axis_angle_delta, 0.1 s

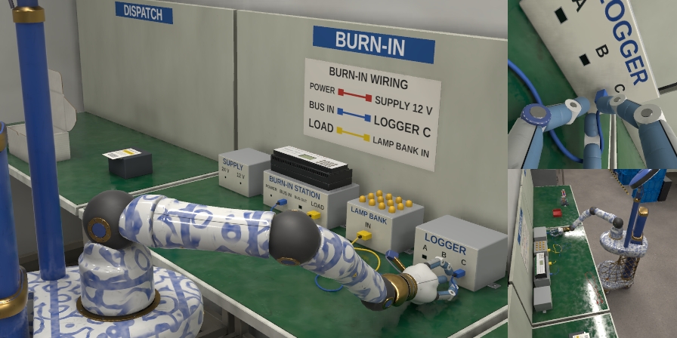R 808 47 836, 90 40 -18, 43 -73 54, 11, tips 0 -12 146, 12 7 146, -12 7 147. Base. Camera -27 -1254 1572, 26 92 -30, 96 -28 0

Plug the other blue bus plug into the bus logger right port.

position: -2.0 -0.1 0.3; gripper: 1.8; thumb: 0.0 -0.5 0.1; index: 0.2 0.0 0.1; middle: -0.3 0.2 -0.1
base: 0.0 0.0 0.0
